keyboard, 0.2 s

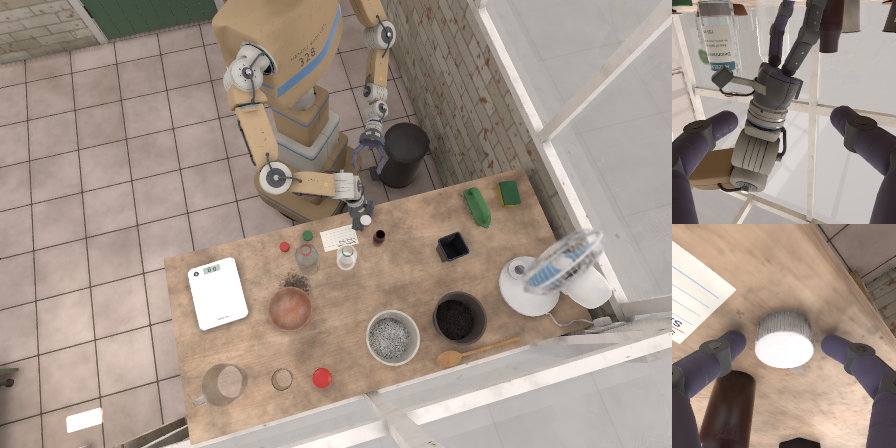R 125 1394 461, 30 94 -17, 50 0 87, 53, tips 0 -35 146, 0 34 147. L 128 1305 630, -17 0 -99, 99 0 -17, 66, tips 0 41 146, 0 -41 146. Camera 2291, 1 95 30, 100 -1 0

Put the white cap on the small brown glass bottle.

R> x10 thumb 0 5 0 index 0 -5 0
